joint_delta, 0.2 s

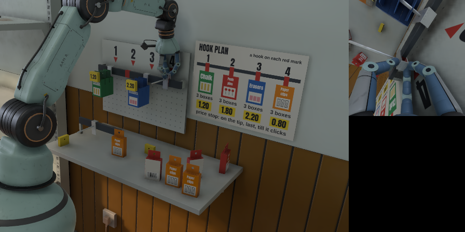R joints 8 20 71 3 70 -8, 578 -70 321, 21 1 -98, 98 -1 21, 10, tips 0 -27 146, 5 3 146, -6 3 146. Torso joints 281. Base. Camera -575 -799 626, 81 48 -34, 53 -85 6

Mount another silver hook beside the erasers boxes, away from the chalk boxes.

R500494519502477498498t500512496i485492489m515492489 B500500500
